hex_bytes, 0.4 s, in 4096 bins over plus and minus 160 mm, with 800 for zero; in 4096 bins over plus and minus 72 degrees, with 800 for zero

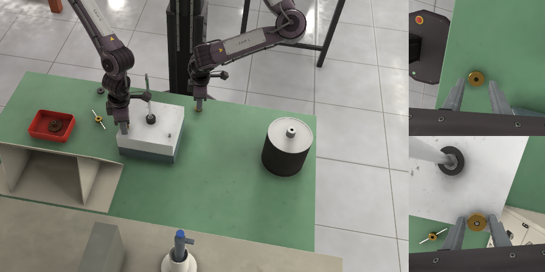R -227 1128 879, 0 100 0, 15 0 -99, 38. L 26 1219 1071, -1 100 1, 2 1 -100, 38. Base. Camera 2025, 3 80 60, 100 -4 0

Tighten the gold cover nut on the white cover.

7FB8057FE8028007FADB4800800800800800800A72800800800
